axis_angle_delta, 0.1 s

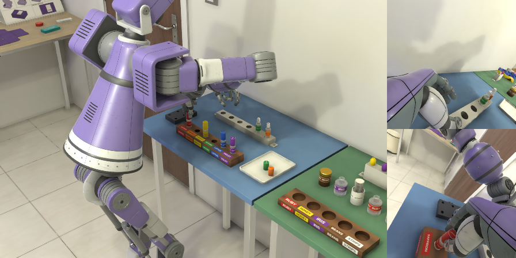R 319 68 908, 0 0 -100, 35 94 0, 12, tips 15 34 124, 24 61 125, 5 61 125, -10 43 55. L 514 38 901, -33 -78 -53, -92 39 0, 34, tips 15 -22 124, 24 -71 126, 6 -72 126, -10 -40 66. Base. Camera -742 -1316 1868, 53 68 -51, 78 -63 -3

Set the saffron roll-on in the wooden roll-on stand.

right position: 0.0 -0.1 0.0; gripper: 1.4; thumb: 0.0 0.0 0.0; index: 0.0 0.1 0.0; middle: 0.0 0.1 0.0; ring: 0.0 0.0 0.0
left position: 0.0 0.0 0.0; gripper: 3.4; thumb: 0.0 0.0 0.0; index: 0.0 0.0 0.0; middle: 0.0 0.0 0.0; ring: 0.0 0.0 -0.1
base: 0.0 0.0 0.0
